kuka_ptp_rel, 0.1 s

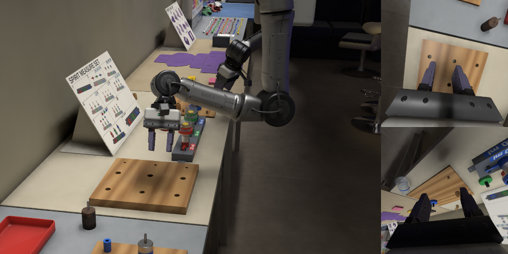R joints -16 51 -50 133 -7 -83 93, 205 -262 129, 34 -18 -92, 47 89 0, 63. L joints -9 5 20 116 -18 -101 -111, 313 445 160, -1 43 -90, 100 3 0, 37. Torso joints 605. Base. Camera 57 1659 701, 13 -92 -36, -99 -15 2

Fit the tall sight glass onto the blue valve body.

R: PTP_REL {A1 -3.06, A2 2.17, A3 2.04, A4 -1.31, A5 -1.15, A6 1.73, A7 5.51}
